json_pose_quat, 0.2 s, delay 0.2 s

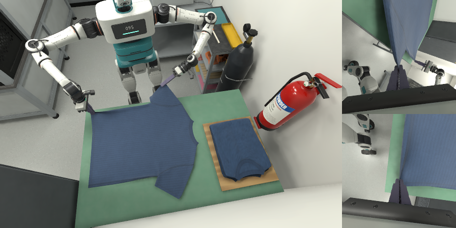R 441 -392 856, 0 0 -100, 99 -14 0, 2. L 398 119 902, 11 -86 -50, 53 -38 76, 4. Base. Camera 1113 -24 1823, -45 12 -88, 30 95 -2
{"right": {"position": [0.441, -0.392, 0.856], "rotation": [0.001, 0.756, 0.655, 0.000], "gripper": 0.002}, "left": {"position": [0.398, 0.119, 0.902], "rotation": [0.489, 0.825, 0.268, -0.094], "gripper": 0.004}, "base": [0.000, 0.000, 0.000]}

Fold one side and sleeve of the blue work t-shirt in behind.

{"right": {"position": [0.416, -0.389, 0.864], "rotation": [0.000, 0.755, 0.655, -0.001]}, "left": {"position": [0.380, 0.123, 0.925], "rotation": [0.484, 0.806, 0.315, -0.130], "gripper": 0.005}}
